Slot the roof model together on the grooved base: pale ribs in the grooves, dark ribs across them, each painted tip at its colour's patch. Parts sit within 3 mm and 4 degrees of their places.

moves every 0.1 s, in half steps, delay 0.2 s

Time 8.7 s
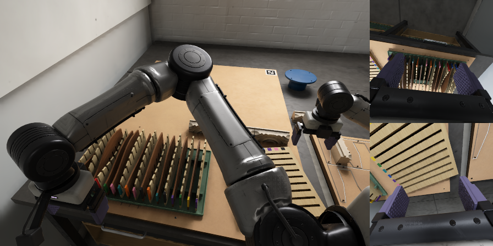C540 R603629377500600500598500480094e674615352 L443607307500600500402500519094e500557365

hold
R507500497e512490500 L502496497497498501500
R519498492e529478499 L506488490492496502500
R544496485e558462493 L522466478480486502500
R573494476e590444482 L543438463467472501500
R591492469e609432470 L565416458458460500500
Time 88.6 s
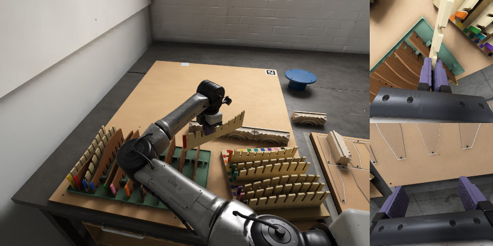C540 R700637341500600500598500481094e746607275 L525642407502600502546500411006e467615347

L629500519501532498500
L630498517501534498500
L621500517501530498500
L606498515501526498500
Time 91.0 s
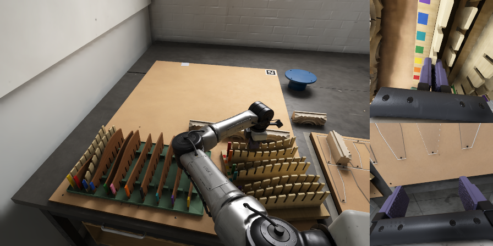C540 R700637341500600500598500481094e746607275 L573670413505600500507500400006e501629370

L497508501500502504500
L499512502500500507500
L502516501500500507500
L502516501
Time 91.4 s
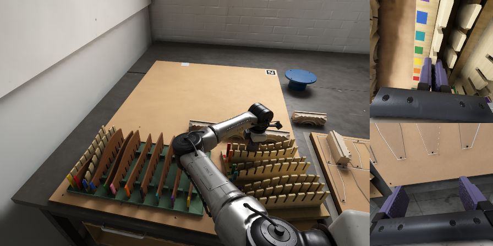C540 R700637341500600500598500480094e746607275 L572672413503600500506500400006e501630370

L500510500501500503500
hold
L499500502
hold
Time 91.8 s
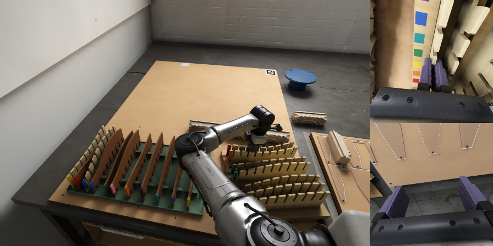C540 R700637341500600500598500481094e746607275 L573674413500600500506500400006e503631370

L499500502500500500515
L499500502500500500509
hold
hold
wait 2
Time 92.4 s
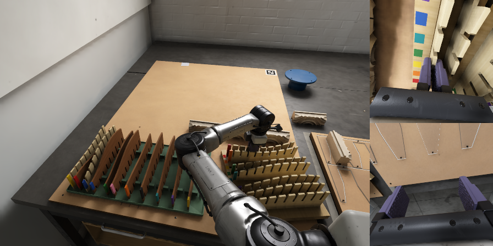C540 R700637341500600500598500481094e746607275 L573675413500600500506500400012e503631370

L501500498
hold
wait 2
L500486500
L500464500
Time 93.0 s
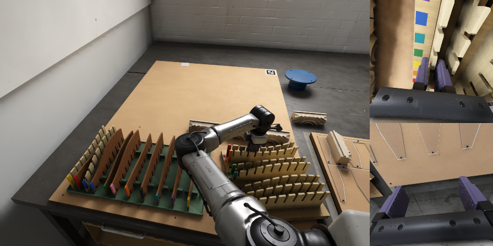C540 R700637341500600500598500481094e746607275 L573674413500600500506500400015e503631370

L499430502
L493408500500498500500
L470422496500492500500
L441454493500486500500
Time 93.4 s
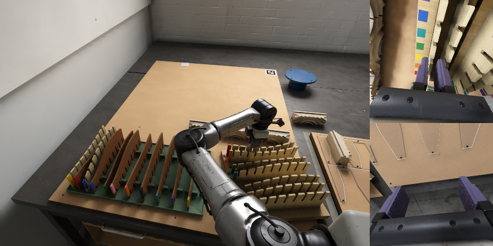C540 R700637341500600500598500481094e746607275 L572664413500600500506500400015e503627371

L405482487499480502500
L380494486500472500500
L365500484500470500500
L362500485500468500500
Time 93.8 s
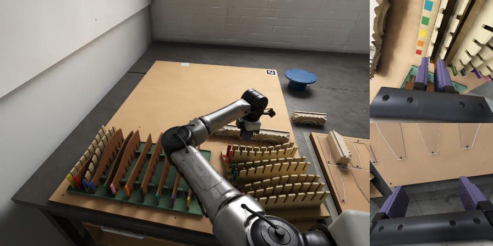C540 R700637341500600500598500481094e746607275 L558655412500600500518500402015e494622368

L364500486499468502500
L365500484498468499500
L365502484498470499500e430476425
L362500485500470500500
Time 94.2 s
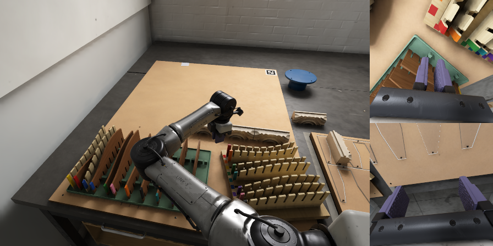C540 R700637341500600500598500481094e746607275 L529655409500600500540500408015e474620354

L364500486499470502500
L365500484500468500500
L365500484500468500500
L362500485502468501500
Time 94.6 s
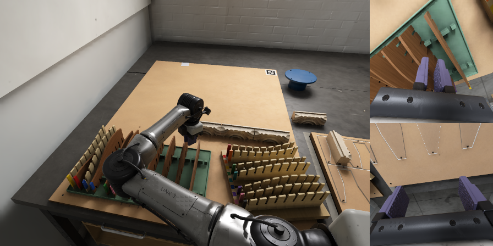C540 R700637341500600500598500481094e746607275 L500655406500600499560499420015e460615338

L365500484499470502500
L365500484500470500500
L364500486500468500500
L362500485501468503500
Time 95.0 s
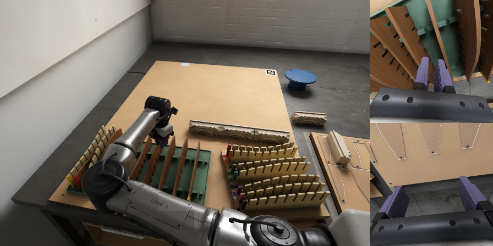C540 R700637341500600500598500481094e746607275 L471655403500600500576499436015e452612325

L364500486501470503500
L364500486500470500500
L364500486500468500500
L367500485501468503500
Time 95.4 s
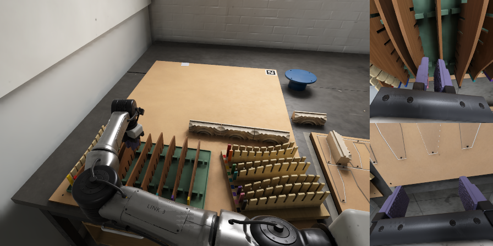C540 R700637341500600500598500481094e746607275 L442655400500600500589500455015e450610319

L374500488501472503500
L390500490500476500500
L427502493500482500500
L463502499501490503500
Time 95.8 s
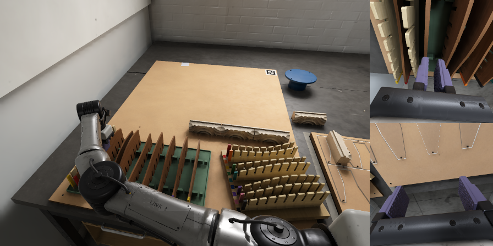C540 R700637341500600500598500481094e746607275 L414655397501600500597499475015e452611323

L486500501
L497500501499500502500
hold
hold
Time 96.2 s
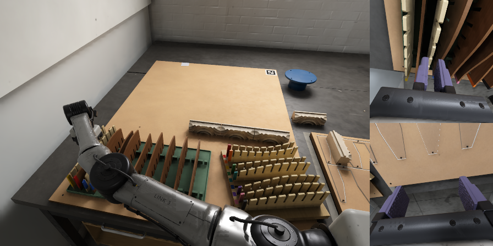C540 R700637341500600500598500481094e746607275 L406655396500600500598500482015e455612331

hold
L500506500
L499514502
L499526502
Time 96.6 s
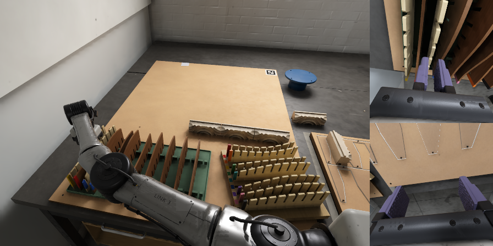C540 R700637341500600500598500481094e746607275 L406655396500600500598500482015e455612331

L502536501
L501542498
R500500500 L500542500
L500532500
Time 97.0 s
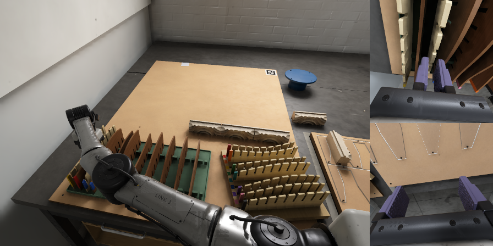C540 R700637341500600500598500481094e746607275 L406661396500600500598500482015e456614331

L502518501
L500506500
hold
L500500500500500500485
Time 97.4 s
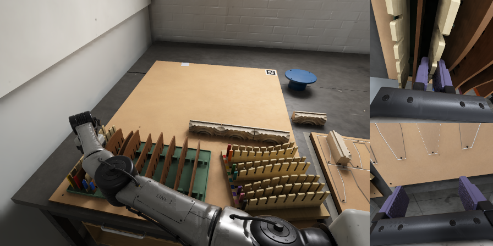C540 R700637341500600500598500481094e746607275 L407667396500600500598500482015e456616332

hold
hold
hold
hold
hold
